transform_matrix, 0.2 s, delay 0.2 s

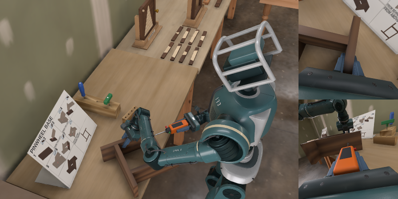R 343 -119 853, 68 73 0, 73 -68 3, 42. L 557 115 883, 38 42 -83, 74 -67 0, 22. Base. Camera 3 992 2240, 29 -64 -71, -92 -40 -2
right matrix: -0.021 0.734 0.679 0.343 0.025 -0.679 0.734 -0.119 0.999 0.033 -0.004 0.853; gripper: 0.042
left matrix: 0.556 0.741 0.377 0.557 0.611 -0.672 0.418 0.115 0.563 -0.002 -0.826 0.883; gripper: 0.022
base: 0.000 0.000 0.000

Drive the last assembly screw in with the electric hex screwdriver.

right matrix: 0.004 0.731 0.682 0.352 0.007 -0.682 0.731 -0.107 1.000 0.002 -0.008 0.854; gripper: 0.032
left matrix: 0.572 0.733 0.368 0.551 0.612 -0.680 0.403 0.107 0.546 -0.006 -0.838 0.878; gripper: 0.001
